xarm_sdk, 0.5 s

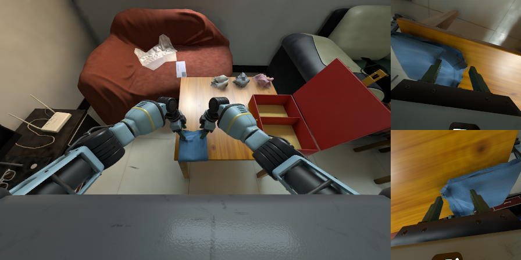R 587 -38 587, -11 33 -94, -99 1 12, 65. L 589 64 583, -11 -31 -94, 99 -1 -12, 65. Base. Head 0 58. Camera 207 0 1217, 53 0 -85, 0 -100 0
right.set_servo_cartesian([586.9, -37.8, 586.7, 172.9, 18.8, -92.8])
right.set_gripper_position(502)
left.set_servo_cartesian([589.4, 64.2, 582.5, -173.0, 17.9, 91.8])
left.set_gripper_position(504)
base.move(0.0, 0.0, 0.0)
head.move(0.0, 58.1)

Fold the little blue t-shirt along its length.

right.set_servo_cartesian([586.9, -37.9, 590.7, 172.6, 18.9, -92.9])
left.set_servo_cartesian([589.4, 64.2, 586.5, -172.9, 18.0, 91.8])
base.move(0.1, 0.1, 0.0)
